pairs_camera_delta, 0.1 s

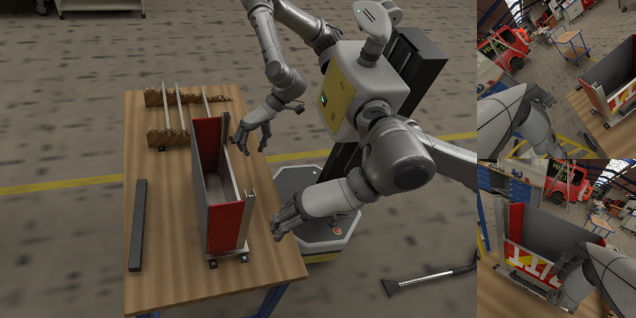R 48 -31 999, -4 82 56, -96 13 -26, 30, tips 15 28 134, 25 74 135, 6 74 135, -12 74 132. L 136 131 651, -9 64 76, 98 -6 17, 104, tips 9 10 133, 25 -112 135, 6 -113 135, -11 -113 131. Base. Camera 970, 9 -65 -76

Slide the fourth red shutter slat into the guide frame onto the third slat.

R: position x=+3 y=-41 z=+34 rotation rx=+0.7 ry=+0.9 rz=-0.2 grip=+1 thumb thumb_x=+0 thumb_y=+0 thumb_z=+0 index index_x=+0 index_y=+0 index_z=+0 middle middle_x=+0 middle_y=+0 middle_z=+0 ring ring_x=+0 ring_y=+0 ring_z=+0 | L: position x=+0 y=+0 z=+0 rotation rx=+0.0 ry=+0.0 rz=-0.1
